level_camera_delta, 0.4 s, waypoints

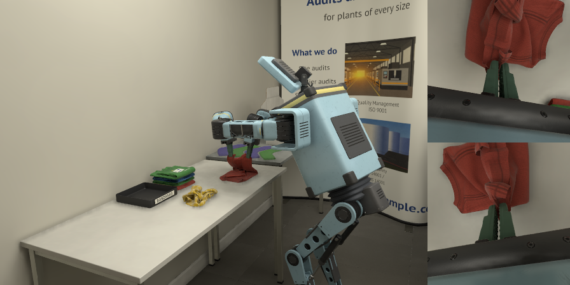R 177 491 2058, -18 98 11, 49 0 87, 5. L 79 492 2116, 10 99 -6, -50 0 -86, 4. Base. Camera 616, -1 19 98, 100 4 0

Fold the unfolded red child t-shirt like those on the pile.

R501500501500500500501 L501500501500500500502 B500500500
